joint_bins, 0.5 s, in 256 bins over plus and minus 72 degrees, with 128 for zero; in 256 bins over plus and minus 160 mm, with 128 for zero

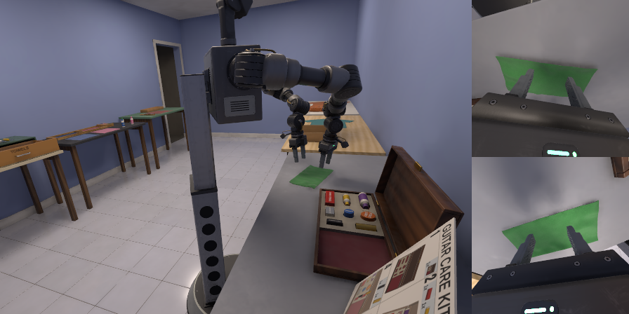R joints 83 -2 -122 73 -52 8 43, 509 -8 92, -8 11 -99, -82 -57 0, 64. L joints 74 21 -107 107 -64 -26 116, 430 111 92, 9 -11 -99, 83 56 1, 64. Torso joints 895. Base. Camera -142 -1065 546, 17 93 -32, 98 -20 -6

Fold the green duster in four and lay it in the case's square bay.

128 126 126 122 128 133 120 148 127 128 129 129 127 126 135 148 128 128 128 128
